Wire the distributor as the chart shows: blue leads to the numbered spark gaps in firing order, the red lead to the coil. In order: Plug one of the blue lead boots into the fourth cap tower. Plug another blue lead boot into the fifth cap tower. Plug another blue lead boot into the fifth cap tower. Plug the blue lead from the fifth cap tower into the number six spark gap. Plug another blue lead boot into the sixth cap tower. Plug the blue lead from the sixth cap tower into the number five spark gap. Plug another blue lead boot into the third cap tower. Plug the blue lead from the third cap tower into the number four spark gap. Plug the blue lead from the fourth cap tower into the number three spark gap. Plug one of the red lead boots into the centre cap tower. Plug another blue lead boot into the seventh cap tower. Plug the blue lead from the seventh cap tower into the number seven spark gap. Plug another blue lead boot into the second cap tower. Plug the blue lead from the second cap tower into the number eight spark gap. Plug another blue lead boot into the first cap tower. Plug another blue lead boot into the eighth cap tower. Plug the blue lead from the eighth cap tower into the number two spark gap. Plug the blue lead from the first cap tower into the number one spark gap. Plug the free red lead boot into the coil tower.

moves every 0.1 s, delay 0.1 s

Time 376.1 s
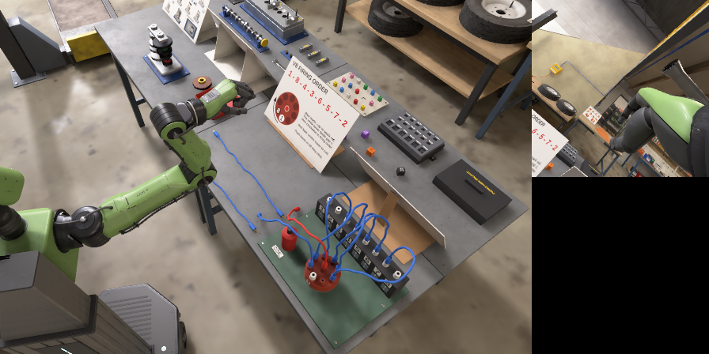C554 R486673437570564532546425547016t515525625i515569626m506543574r490540566e449729423

R435489525502491478500
R434491517504492478500
R440492496508495477500
R450492475510499478500
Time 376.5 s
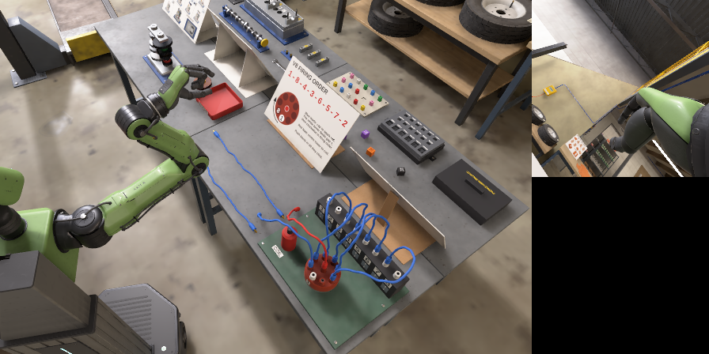C554 R460667448582538542515414549016t515525625i515569626m506543574r490540566e442733434

R464495465510502482500
R477499468507504486500
R489500481504503492500
R497500493
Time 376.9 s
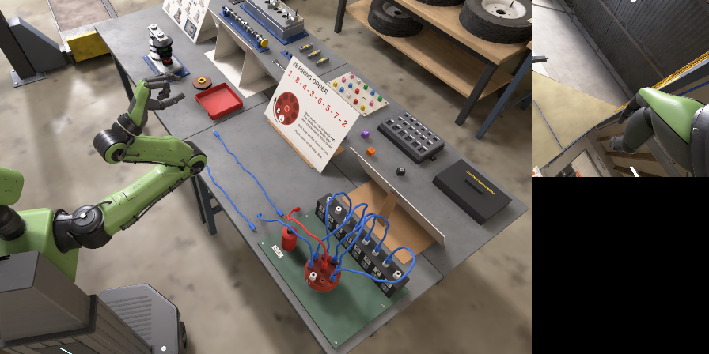C554 R443665436590507543490408537016t515525625i515569626m506543574r490540566e441734435

R500500499500500500500
hold
hold
hold
hold
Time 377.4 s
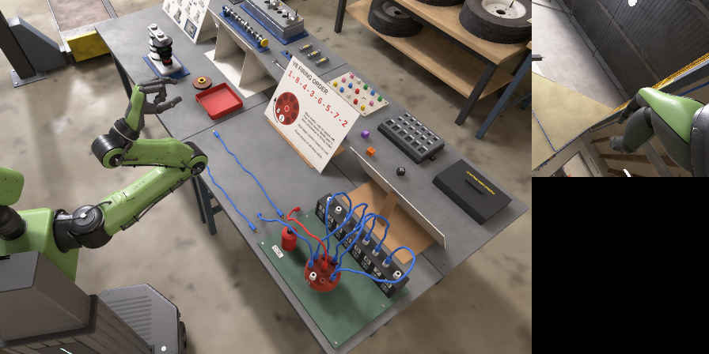C554 R443665435590506543489408537016t515525625i515569626m506543574r490540566e441734435

hold
R500498500
R500493500e500493500
R499486500e500485499
R499478499e500478500
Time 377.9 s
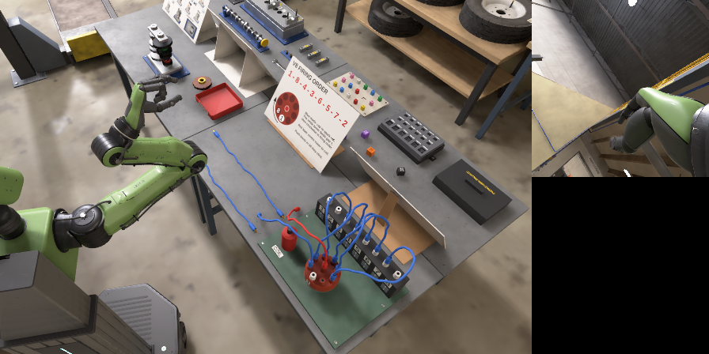C554 R443662435590507543489408537016t515525625i515569626m506543574r490540566e441731435

R499473499e497474503
R499471500e496473504
R499473500e497474503
R499476500e500477500
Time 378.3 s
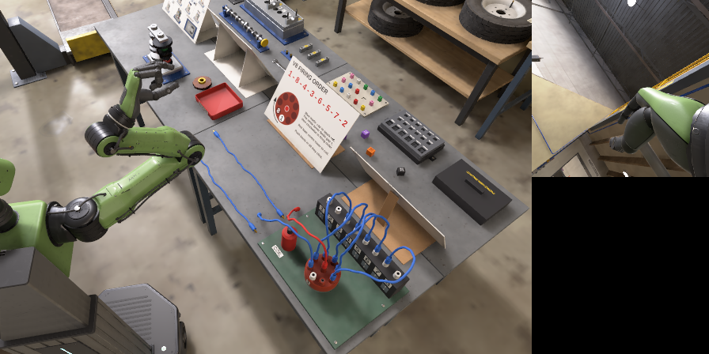C554 R443650435590506543489408537016t515525625i515569626m506543574r490540566e440720436

R499476500e500477500
R499477500e500478500
R499476500e499477501
R499476501e500477500
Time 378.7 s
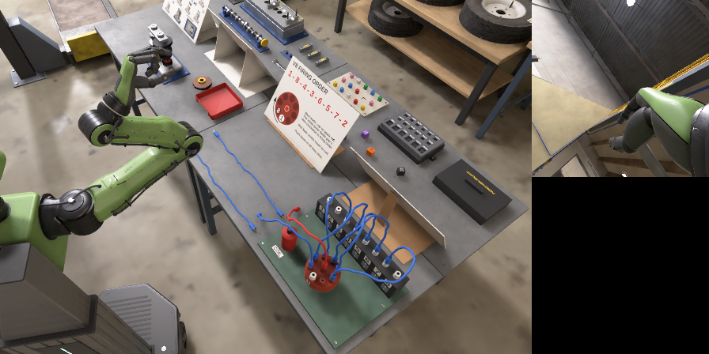C554 R443641435590506543489408537016t515525625i515569626m506543574r490540566e440710436

R499479500e502479498
R499487500e504486496
Re503494497
hold
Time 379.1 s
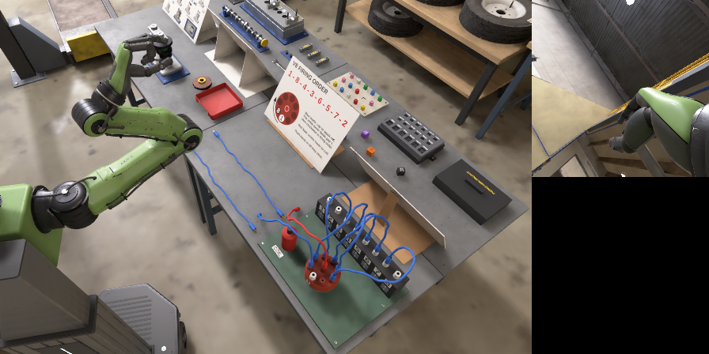C554 R443635435590506543489408537016t515525625i515569626m506543574r490540566e441704435

hold
hold
R500499500
B499500501
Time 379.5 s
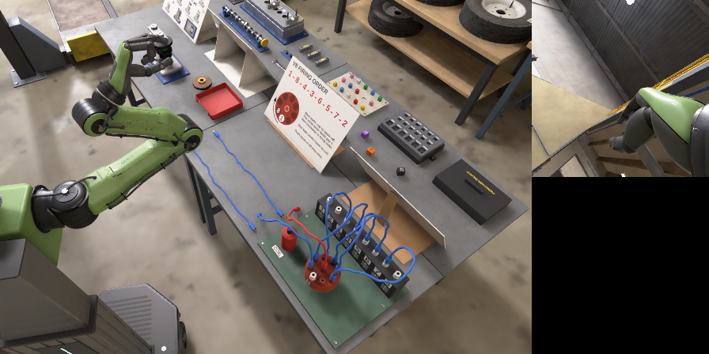C554 R443635435590507543489408537016t515525625i515569626m506543574r490540566e441704435

B496500508
B490500521
R499499499 B483499537
B476499551
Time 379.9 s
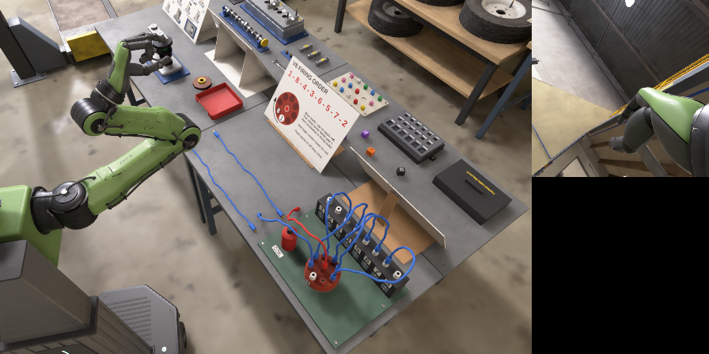C554 R440635437589507546488408537016t515525625i515569626m506543574r490540566e440704436

R498499498 B471498561
R499500499 B466498569
R500500500 B464498574
B463497576
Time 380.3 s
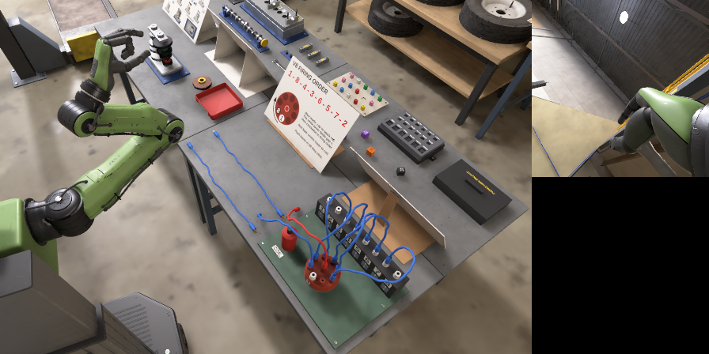C554 R426635442579506561481408534016t515525625i515569626m506543574r490540566e427704441

B464497577
B466498571
B469498563
B473498555
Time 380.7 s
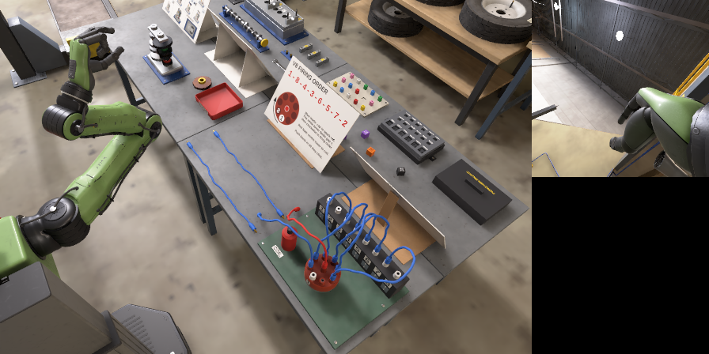C554 R410635444564506577474408529016t515525625i515569626m506543574r490540566e411704444

B478499544
B485499529
R500500501 B493500515
R500500501 B495500498
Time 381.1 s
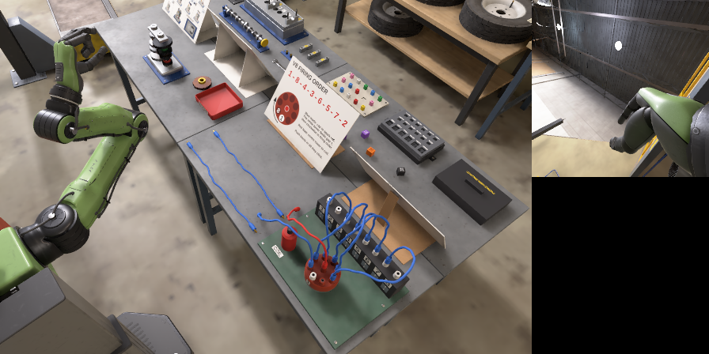C554 R401635444554506584471408526016t515525625i515569626m506543574r490540566e401704443

B488500481
B477500464
R506499494 B466501448
R507498492 B458502435
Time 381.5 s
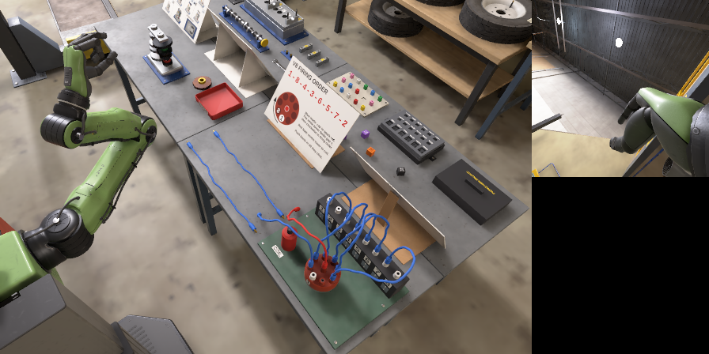C554 R412635437560507580473408528016t515525625i515569626m506543574r490540566e409704437

B453503428
R499499498500500500500 B452503427
B455503431
B460502439
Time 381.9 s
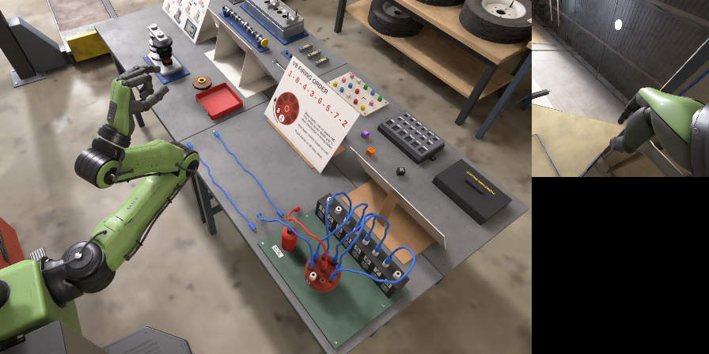C554 R447635406575507566479408533016t515525625i515569626m506543574r490540566e442704409

B467502450
B477501465
R498500503 B489501484
R496501506
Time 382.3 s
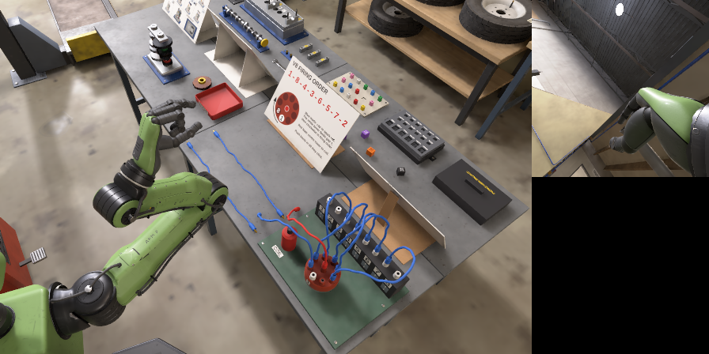C554 R465634382583507556484408535016t515525625i515569626m506543574r490540566e462704384

hold
R498500504500500500500
hold
R502499496
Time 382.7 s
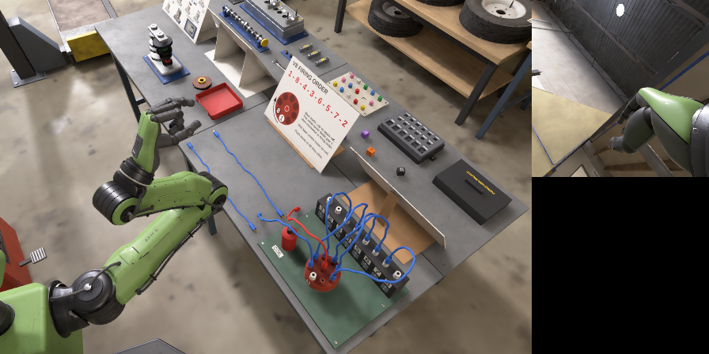C554 R464635385583506556484408535016t515525625i515569626m506543574r490540566e463704383

hold
hold
R503510515495501503500 B500500500
R509520528489502506500
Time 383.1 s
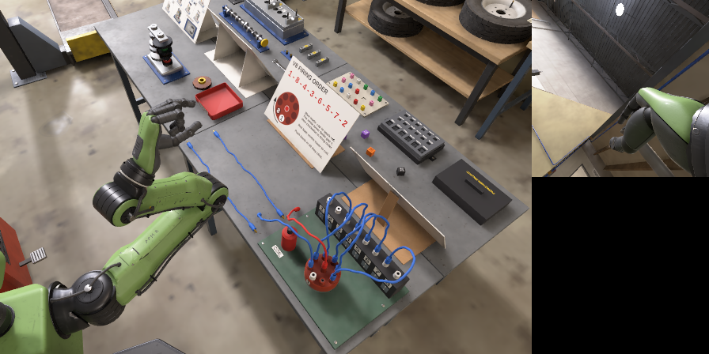C554 R464635384582507556484408535016t515525625i515569626m506543574r490540566e463704383

R515530541485503509500
R517537549483504511500
R517543552483505512500
R516546550483505513500
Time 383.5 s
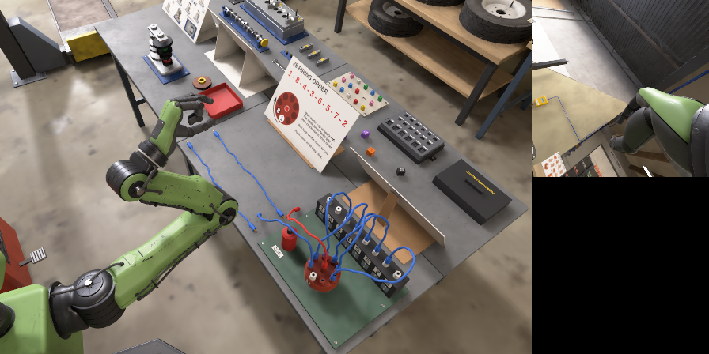C554 R471649402583530548498417555016t515525625i515569626m506543574r490540566e469712378

R517549547485505514500
R517551544487506514500
R517555541488507515500
R516557538489508516500
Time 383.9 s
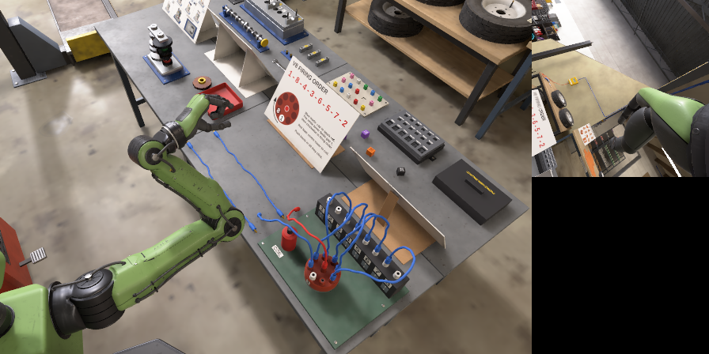C554 R478671420578554532519431570016t515525625i515569626m506543574r490540566e473720373

R516560535491509516500
R515561531493510516500
R515563526494511517500
R515564522495513517500
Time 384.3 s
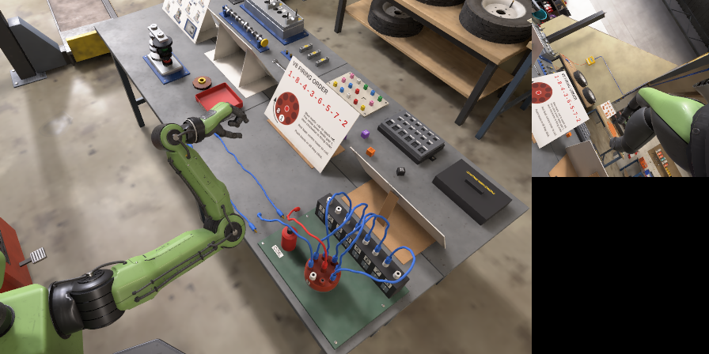C554 R485697433566574514543448573016t515525625i515569626m506543574r490540566e473728371

R514566519496514516500
R513567515497515516500
R512568511498517516500
R511568507498519515500
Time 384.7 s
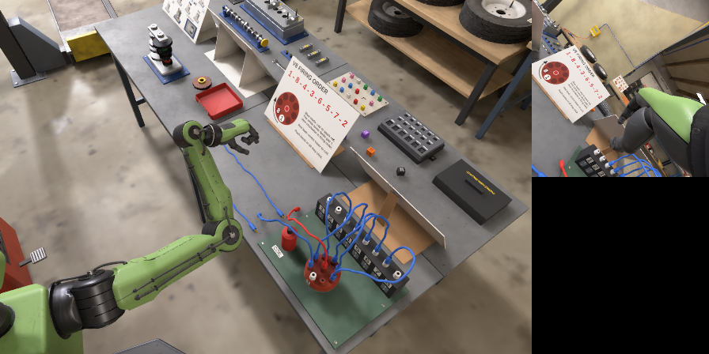C554 R490729440545589495572467562016t515525625i515569626m506543574r490540566e470738371

R510569503499520514500
R509569500499522513500
R507569497500523512500
R506569494500524511500
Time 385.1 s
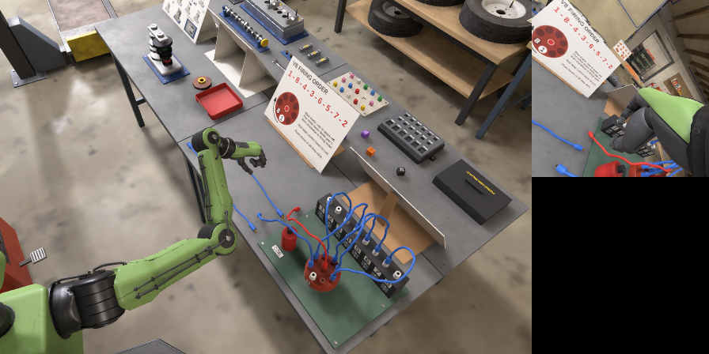C554 R494759440523596483592484536016t515525625i515569626m506543574r490540566e466746371

R504570490500524509500
R503569488500524507500
R502566487500522505500
R501561487501518503500
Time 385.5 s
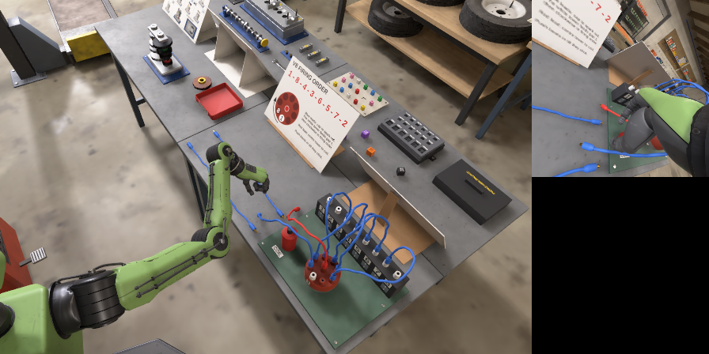C554 R494785436507597478600494506016t515525625i515569626m506543574r490540566e461752372

R501550491501511501500
R500538494
R500520498
hold
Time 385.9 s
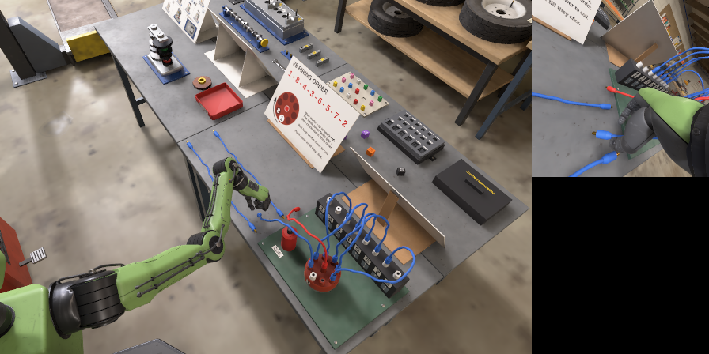C554 R494804432502597478600496493016t515525625i515569626m506543574r490540566e457758371

hold
R500499500
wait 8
R500506500
R501512500500499501500
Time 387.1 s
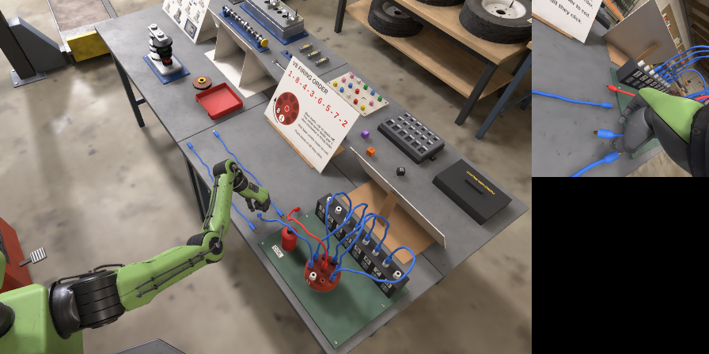C554 R495804433502598478600496493016t515525625i515569626m506543574r490540566e457758371

R501518501
R501520501501499501500
R500518501501499501500
R500513501
